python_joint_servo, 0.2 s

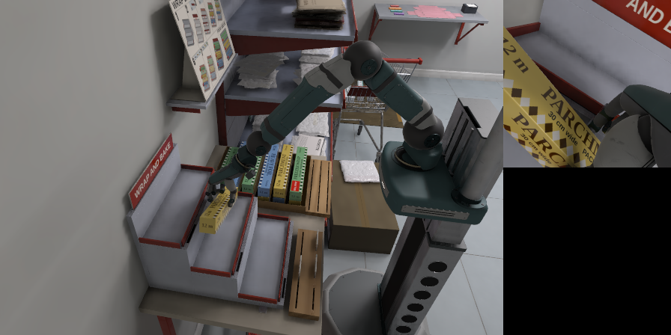R joints -18 40 98 4 22, 658 227 1075, -1 24 -97, 100 1 0, 26, tips 15 18 124, 15 74 125, 6 44 63. Torso joints 788. Base. Camera 407 986 1845, 15 -77 -62, -98 -19 -1
arm.servo_j([-0.321, 0.689, 1.708, 0.066, 0.390])
arm.gripper.move(0.026)
arm.move_thumb(0.015, 0.018, 0.124)
arm.move_index(0.015, 0.074, 0.125)
arm.move_middle(0.006, 0.044, 0.063)
torso.move(0.788)
base.move(0.000, 0.000, 0.000)

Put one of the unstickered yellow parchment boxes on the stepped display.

arm.servo_j([-0.340, 0.752, 1.694, 0.008, 0.428])
arm.gripper.move(0.012)
arm.move_thumb(0.016, 0.030, 0.123)
arm.move_index(0.016, 0.060, 0.122)
